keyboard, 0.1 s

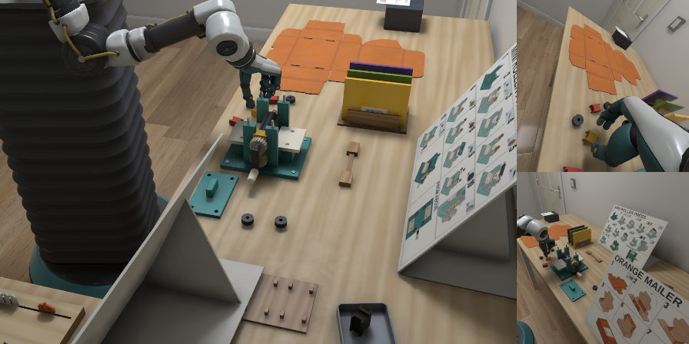R -10 668 1156, 0 100 0, 72 0 70, 29, tips 15 24 124, 23 69 126, 6 69 125, -10 40 66, -21 39 60. Base. Camera 720, -1 61 79, 100 1 0

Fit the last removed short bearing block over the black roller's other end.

> f2
